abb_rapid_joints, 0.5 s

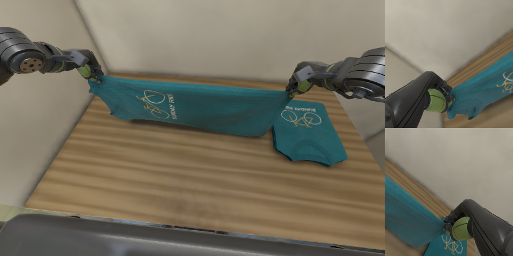R joints 107 69 -102 124 -125 62 -118, 500 -259 293, 21 0 -98, 98 6 21, 0, tips 15 39 124, 22 52 126, 2 48 124, -12 47 122, -28 49 110. L joints 94 81 -87 116 62 -57 43, 504 365 291, 20 1 -98, -98 0 -20, 0, tips 20 -43 123, 22 -58 127, 1 -51 125, -13 -47 121, -28 -49 109. Torso joints 469. Base. Head 6 54. Camera 96 8 627, 58 6 -82, 10 -100 0
T_ROB_R: MoveAbsJ [106.9,68.8,-102.1,123.9,-125.5,61.8,-117.6], vmax, fine, tool0;
T_ROB_R: g_MoveTo 0.0;
T_ROB_R: Set_thumb [15.4,39.0,124.3];
T_ROB_R: Set_index [21.8,51.8,126.1];
T_ROB_R: Set_middle [2.1,48.0,124.1];
T_ROB_R: Set_ring [-12.3,46.7,121.9];
T_ROB_R: Set_little [-27.9,48.9,109.7];
T_ROB_L: MoveAbsJ [93.7,80.9,-87.1,115.9,62.1,-57.2,42.9], vmax, fine, tool0;
T_ROB_L: g_MoveTo 0.0;
T_ROB_L: Set_thumb [19.6,-42.9,122.9];
T_ROB_L: Set_index [21.6,-58.0,127.3];
T_ROB_L: Set_middle [1.3,-51.0,125.0];
T_ROB_L: Set_ring [-12.6,-47.3,121.2];
T_ROB_L: Set_little [-28.1,-49.3,109.2];
Set_torso [468.7];
Set_base [0.0,0.0,0.0];
Set_head [5.6,54.4];

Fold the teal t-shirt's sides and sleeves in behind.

T_ROB_R: MoveAbsJ [105.8,65.3,-101.9,118.1,-125.0,59.7,-119.2], vmax, fine, tool0;
T_ROB_R: Set_thumb [21.9,81.3,98.6];
T_ROB_R: Set_index [18.5,24.5,112.4];
T_ROB_R: Set_middle [5.4,37.9,118.1];
T_ROB_R: Set_ring [-12.3,47.1,121.9];
T_ROB_R: Set_little [-27.7,49.3,109.6];
T_ROB_L: MoveAbsJ [96.7,76.8,-91.2,110.3,62.5,-55.4,42.1], vmax, fine, tool0;
T_ROB_L: Set_thumb [21.2,-79.4,99.9];
T_ROB_L: Set_index [18.5,-26.6,112.2];
T_ROB_L: Set_middle [4.6,-39.3,118.3];
T_ROB_L: Set_ring [-12.5,-47.9,122.1];
T_ROB_L: Set_little [-28.0,-49.7,109.2];
Set_base [-23.6,0.0,-0.1];
